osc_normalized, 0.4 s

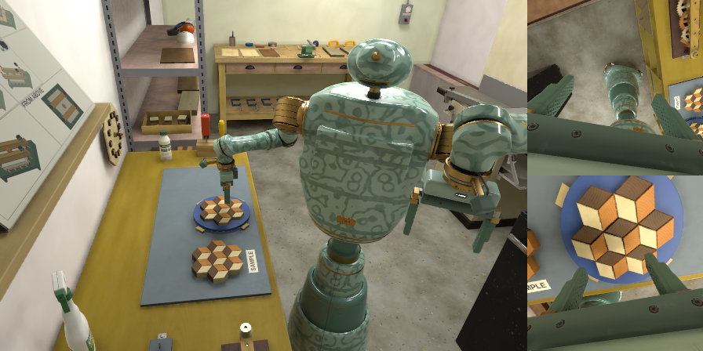R 41 -479 128, 1 0 -100, -85 -52 -1, 80. L 481 200 503, 0 0 -100, 0 -100 0, 110. Base. Camera 1087 69 935, -80 -30 -52, -37 93 4

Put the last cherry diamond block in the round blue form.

[-0.240, -0.072, 0.282, 0.000, 0.000, 0.000, -0.46, 0.000, 0.000, 0.000, 0.000, 0.000, 0.000, -1.00, 0.000, 0.000, 0.000]
